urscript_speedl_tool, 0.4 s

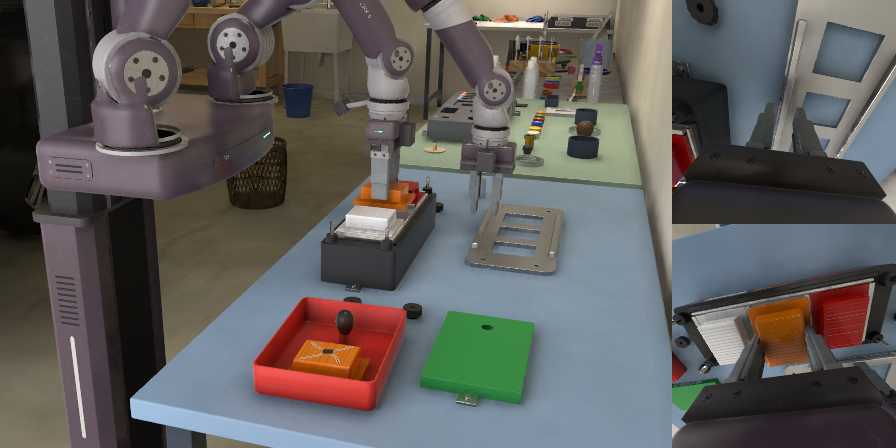R 87 373 1254, -1 100 0, 32 0 95, 55. L 281 439 1347, -1 100 0, 95 1 -32, 28. Base. Camera 491, 0 33 94, 100 0 0

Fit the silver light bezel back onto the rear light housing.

speedl(in_tool([0.000, -0.006, 0.003, 0.00, 0.00, 0.00]), a=5) # right
rq_move(116) # right
speedl(in_tool([-0.004, -0.001, -0.002, 0.00, 0.00, 0.00]), a=5) # left
rq_move(180) # left
set_base([0.000, 0.000, 0.000])
